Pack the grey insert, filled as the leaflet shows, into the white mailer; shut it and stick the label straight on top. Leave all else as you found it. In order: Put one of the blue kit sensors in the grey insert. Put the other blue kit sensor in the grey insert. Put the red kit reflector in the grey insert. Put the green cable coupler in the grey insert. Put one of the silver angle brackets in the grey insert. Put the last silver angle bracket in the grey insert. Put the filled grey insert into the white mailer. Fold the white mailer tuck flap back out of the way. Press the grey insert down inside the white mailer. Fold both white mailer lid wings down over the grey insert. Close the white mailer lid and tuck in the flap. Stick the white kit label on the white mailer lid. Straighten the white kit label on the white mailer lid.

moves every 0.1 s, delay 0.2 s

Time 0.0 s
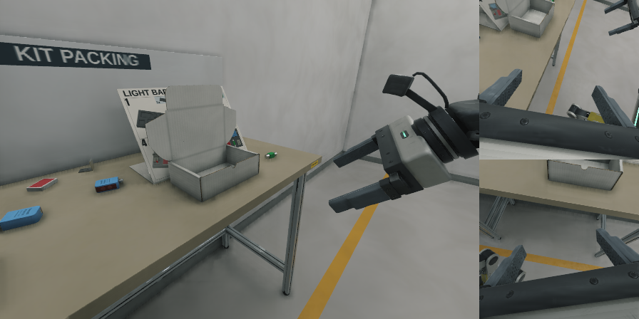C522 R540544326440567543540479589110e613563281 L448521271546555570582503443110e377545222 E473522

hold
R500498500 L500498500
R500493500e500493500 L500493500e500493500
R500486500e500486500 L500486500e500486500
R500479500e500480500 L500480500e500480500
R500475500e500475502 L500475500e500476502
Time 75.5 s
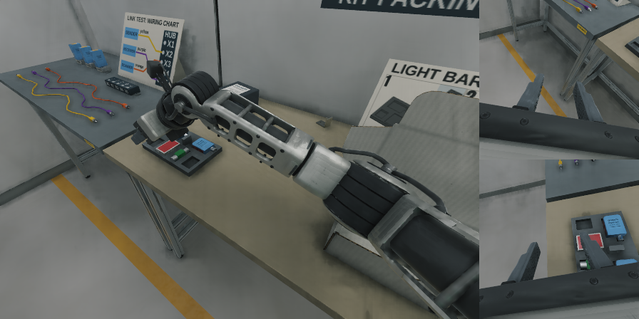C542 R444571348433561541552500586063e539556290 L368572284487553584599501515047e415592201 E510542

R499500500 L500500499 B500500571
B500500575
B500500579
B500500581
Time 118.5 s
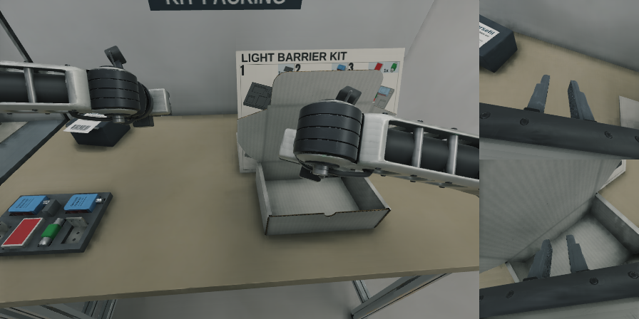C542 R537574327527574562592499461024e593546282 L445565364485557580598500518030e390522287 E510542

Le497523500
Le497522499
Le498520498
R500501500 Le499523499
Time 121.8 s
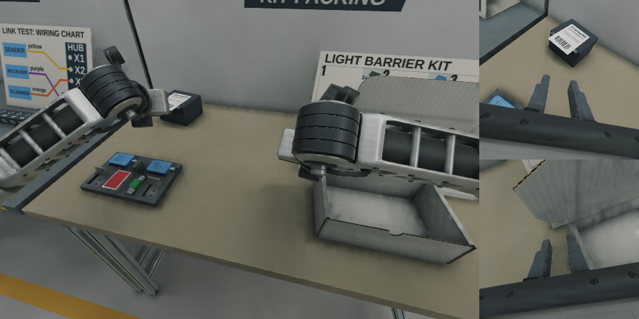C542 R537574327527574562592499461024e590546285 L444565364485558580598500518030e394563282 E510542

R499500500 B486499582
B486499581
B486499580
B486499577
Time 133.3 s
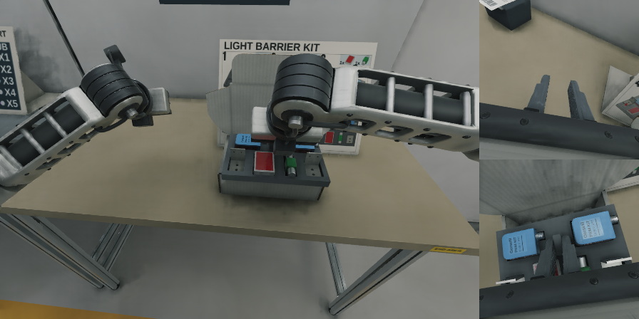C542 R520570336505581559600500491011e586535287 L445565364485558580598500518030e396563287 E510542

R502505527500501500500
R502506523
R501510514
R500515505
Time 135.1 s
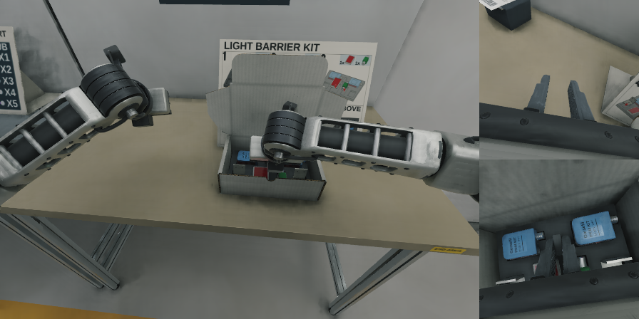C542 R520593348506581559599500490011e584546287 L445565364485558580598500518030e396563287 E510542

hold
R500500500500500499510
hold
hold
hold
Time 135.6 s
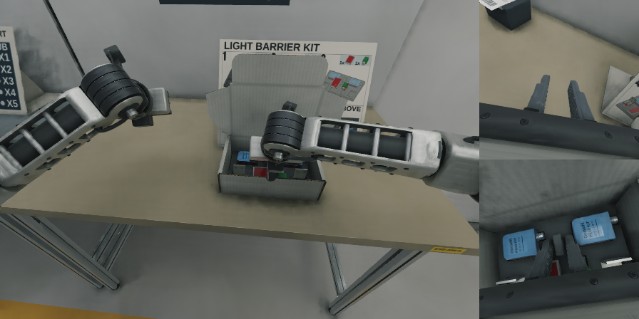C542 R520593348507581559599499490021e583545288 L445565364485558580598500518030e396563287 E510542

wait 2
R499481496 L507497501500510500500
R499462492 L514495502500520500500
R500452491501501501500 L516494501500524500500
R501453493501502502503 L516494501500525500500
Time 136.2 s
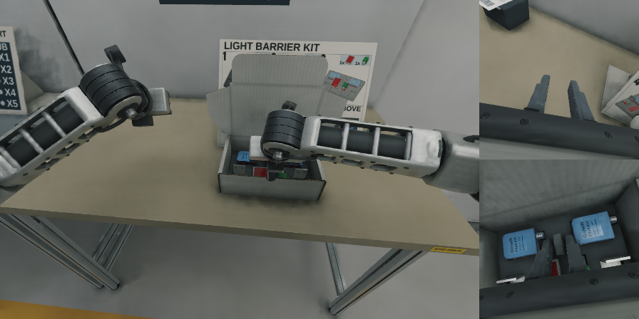C542 R520588346507581559599499490021e584542288 L447564364493558581600500508030e394562285 E510542

R503450498502503505500 L516494501500525500500
R504447502504504508503 L516494500500524499500
R506445504505504510500 L516494499500524499500
R507445504506505511503 L516494499500525500500
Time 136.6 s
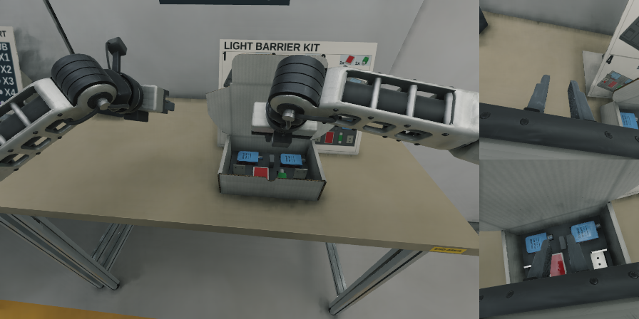C542 R521566344504579561599505487026e586533287 L454562365523558578596500472030e389558281 E510542

R506444504505505512500e508478494 L516494499500525500500
R506445504505504512503 L515494499500524500500
R506447505505504513500 L515494498500524500500
R506452505504504514500 L515494498501525500500
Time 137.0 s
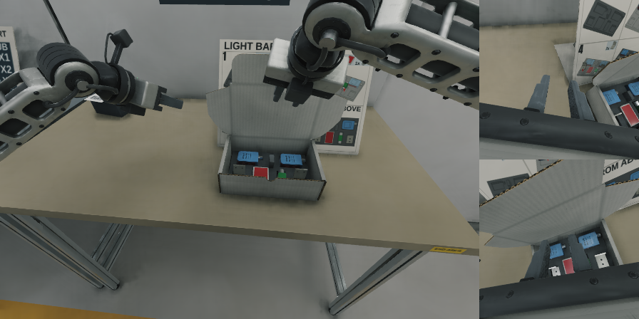C542 R524542346495574567595523481032e590524285 L461559365549558565580500440030e388556281 E510542

R507459505503504515500 L515495498500525500500
R507467504503504516500 L514494497500524500500
R508477504503504518500 L514494497500524500500
R508485505502503519500 L513494497500525500500
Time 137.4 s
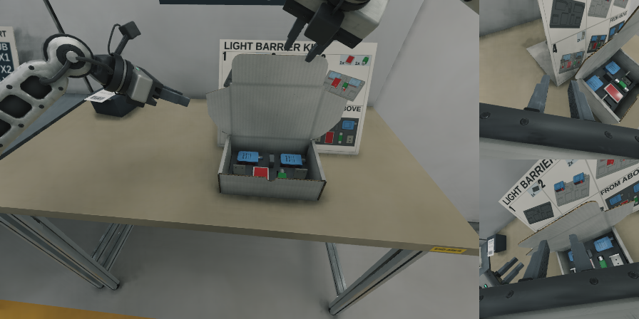C542 R526523348484568571587544477032e593521282 L467557364569558543553500415030e393557287 E510542

R508492505501503520500 L513495497500525500500
R508497505500503522500 L512495496501523500500
R508499504498502522500 L508497497501514500500
R508499504497501522500 L503499499500505500500
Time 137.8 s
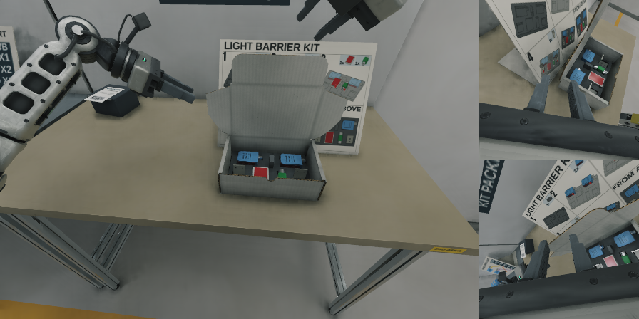C542 R530517350469560574569567474032e599527280 L472554362580557516519500402030e403555296 E510542

R508498504496501522500
R508498504495500523500
R508498504493499523500
R509499504492499523500
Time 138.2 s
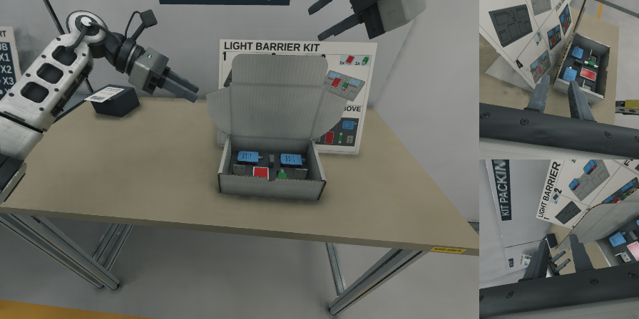C542 R533516352452550572543585469032e603536276 L474554362582557509511500401030e405555298 E510542

R508498503491499522500
R508498503489498522500
R508498503488497522500
R509499503487496521500
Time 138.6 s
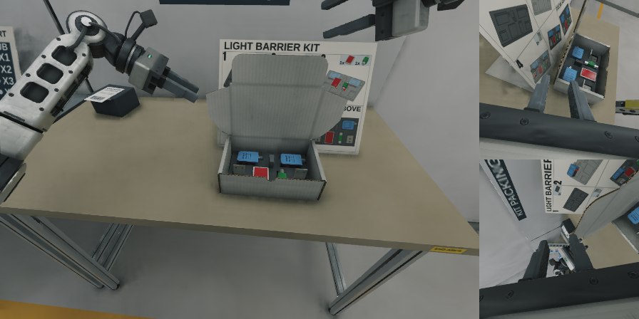C542 R537516353436540565514590458032e604543274 L474554362581557509511500401030e404555297 E510542

R508499502486495520500
R508499502485495520500
R509501502484494520500
R509505502483493519500
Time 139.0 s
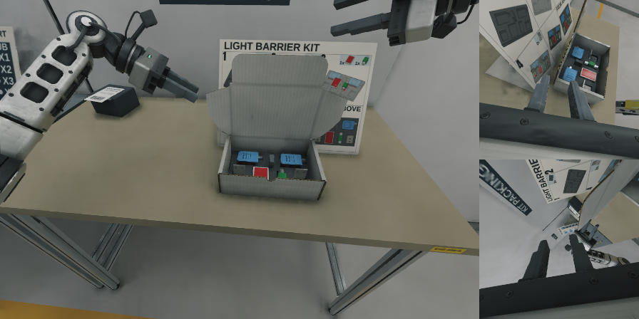C542 R541515354421529554490580441032e603547275 L474554362581557509511500401030e404555297 E510542

R509509502482493517500
R508512502481493516500
R509516501480492515500
R509521501480491515500
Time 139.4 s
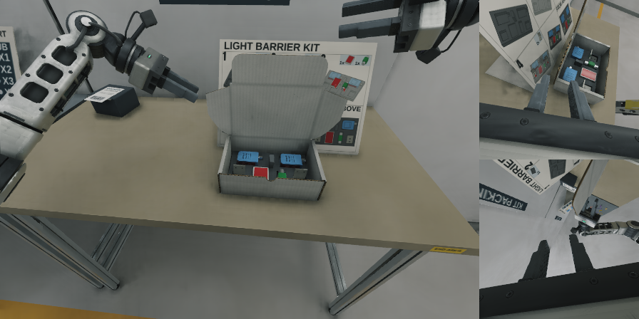C542 R545518355410518539477557421032e600551276 L474554362581557509511500401030e405555297 E510542

R509525501480491513500
R509527501479490512500
R509527501478490511500
R508525502480490510500
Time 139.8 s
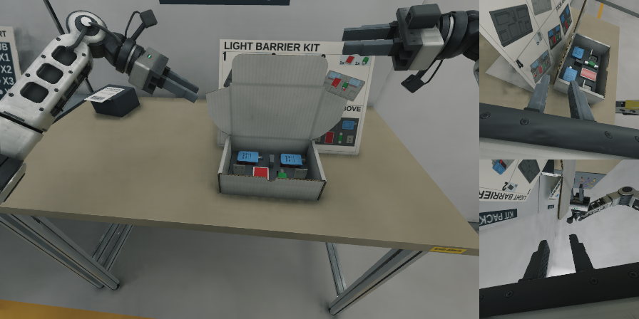C542 R548527355403508522480525405032e596553278 L474554362581557509511500401030e404555297 E510542

R505515501487493506500
R502505500
hold
hold
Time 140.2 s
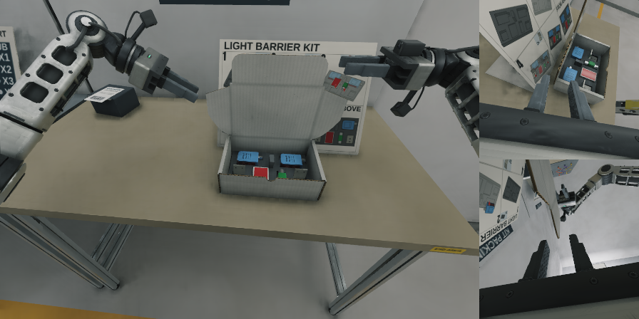C542 R551535356400499510490500400032e592552281 L474554362581557509511500401030e405555297 E510542

hold
hold
R500500500
L499500499
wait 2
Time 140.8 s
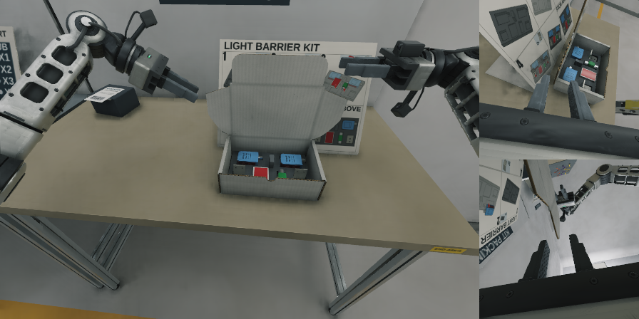C542 R551535356400500510490500400032e592551281 L474554362581557509511500401030e404555297 E510542

hold
R486501503501500500497
R473501505
R472500504
R481500502500500500471
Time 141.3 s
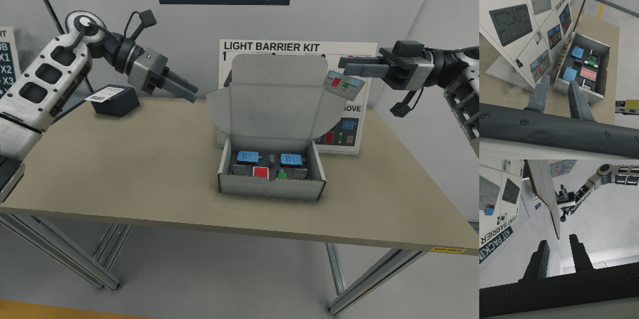C542 R547536357400500510490501400029e590553282 L473554362581557509511500401030e404555297 E510542

R491500501
hold
R498500500
R498500500501500500500 L500500500
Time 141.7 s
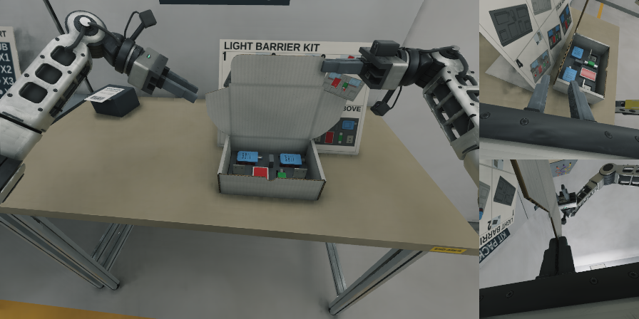C542 R541536357400500510490501400002e589554283 L473554362581557509511500401030e404555297 E510542

R498501497509500499500
R499501493520500498500
R499504488533500497500
R499506485543500496500
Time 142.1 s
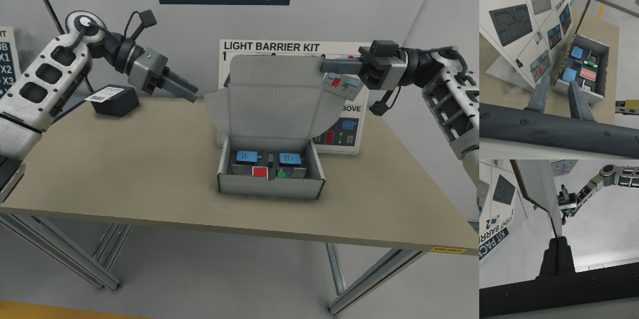C542 R540536356400500509491510401002e590556282 L474554362581557509511500401030e404555297 E510542

R498511484549501495500e502525488
R498515485553501494500
R499518488554501494500
R499521492555500494500
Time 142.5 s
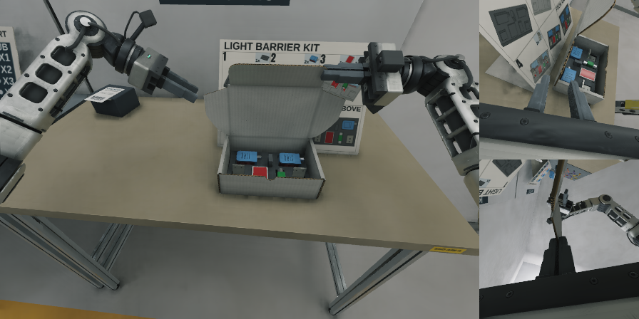C542 R540538350400499509493568427002e591565277 L474554362581557509511500401030e404555297 E510542

R499523496555500494500
R499523499554500494500
R500523503554501494500
R500522507553501494500
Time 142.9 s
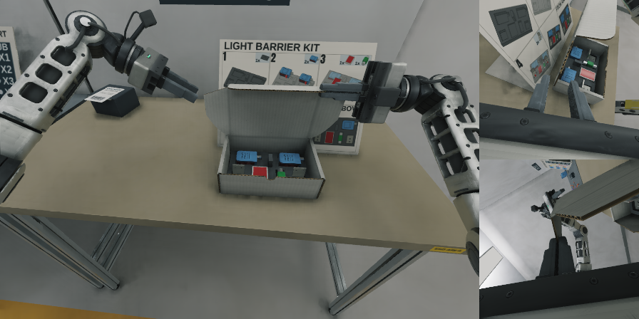C542 R540546346400499509499600498002e589572274 L474554362581557509511500401030e404555297 E510542

R501520511551501494500
R501517513547501495500
R501512512537501496500
R501508508524501497500
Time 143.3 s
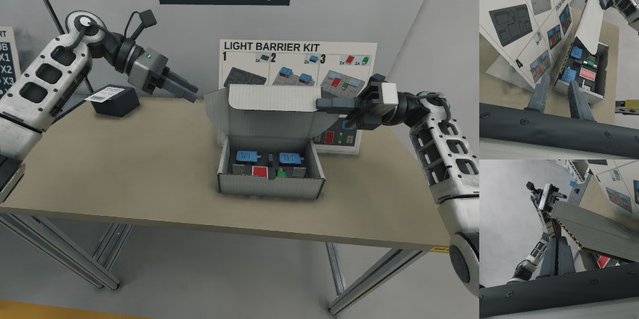C542 R540555349400499509506573569002e585572276 L474554362581557509511500401030e404555297 E510542

R500503501501501499500
R500497494477501501500e502506495
R499490490459500503500
R499485489448500504500
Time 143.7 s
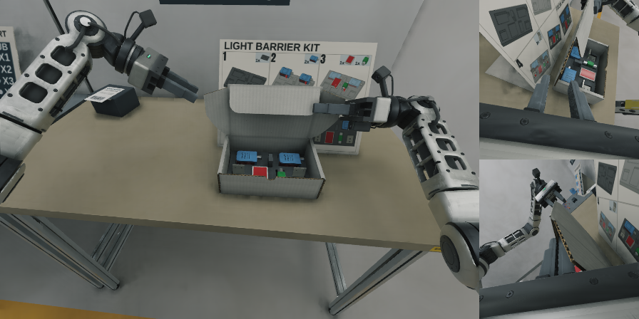C542 R540556351400499509507557582002e584572276 L474554362581557509511500401030e404555297 E510542

R499482491446500505500
R499483494451500505532
R499489497469500503500
hold
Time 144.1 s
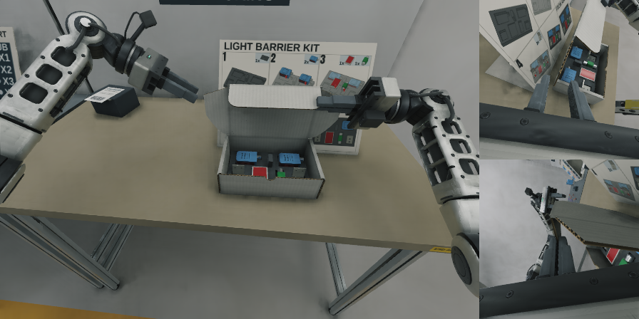C542 R540550347400500510502597523006e588573273 L474554362581557509511500401030e404555297 E510542

hold
R502499500500500500506
R509495499
R518493498502500500500
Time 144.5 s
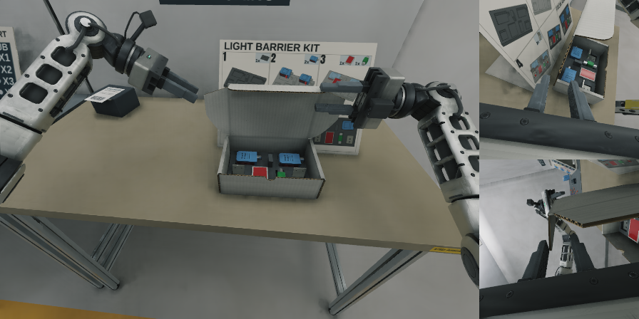C542 R539548346400500510501600505040e589572273 L474554362581557509511500401030e404555297 E510542

R530498497514500499500
R538506496527500497500
R536511497533500497500
R527511498535499497496
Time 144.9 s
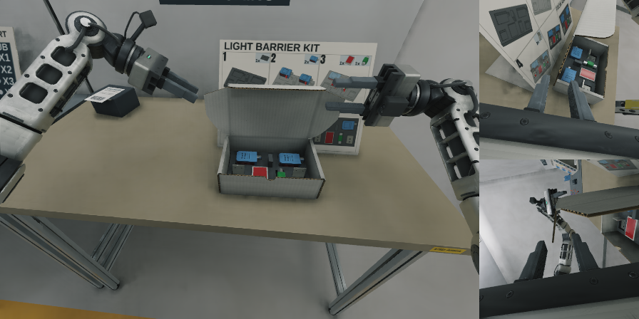C542 R549547345401500510502598518040e593570272 L474554362581557509511500401030e404555297 E510542

R520510500535500496500
R516509501534500495500
R513508502532500492500
R510506505530501488496
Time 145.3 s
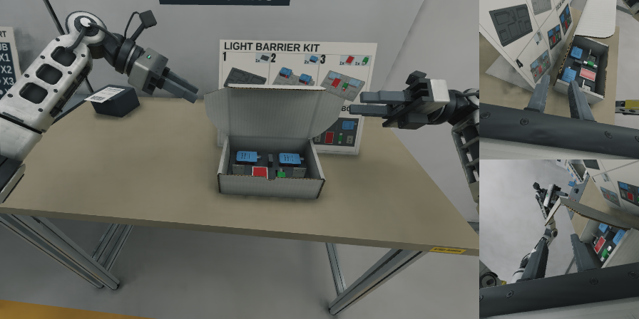C542 R560551345400500510506577564036e594568273 L474554362581557509511500401030e404555297 E510542

R507505507527501483500
R505503510524502479500e504489504
R503502512520502475500
R501501513517501472500
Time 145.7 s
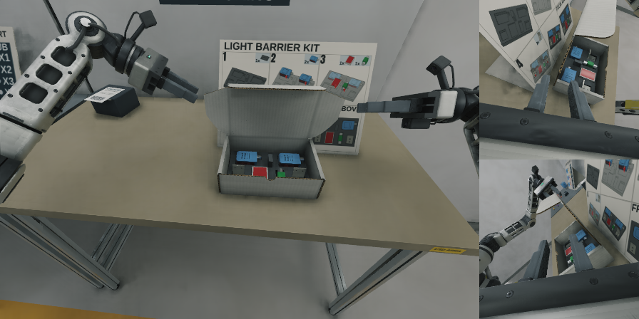C542 R564554347402516513519541589032e596563274 L474554362581557509511500401030e404555297 E510542

R501500513515499470500
R501499512512498472497
R501499508507499482497
R501500503
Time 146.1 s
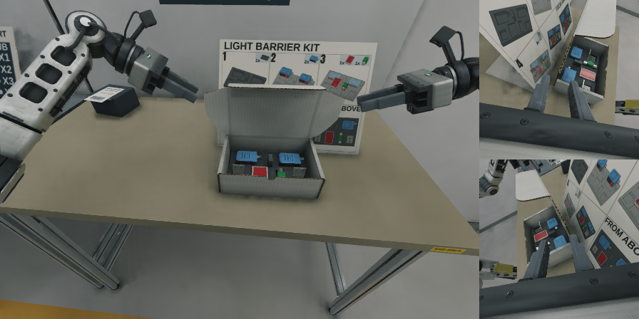C542 R565554353416549521528507596031e598555277 L474554362581557509511500401030e404555297 E510542

R501501500500500499500
hold
hold
hold
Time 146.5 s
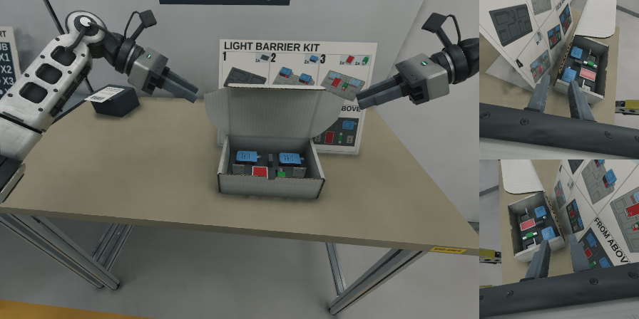C542 R565554354421558523528500596029e598553277 L474554362581557509511500401030e404555297 E510542

R485510505 L512510501500499500500
R471520510500501500487 L524520502500497500486
R469522512 L528523503
R476517509500501500493 L524518503500498500486
R486510502500508500500 L514510500500490500500
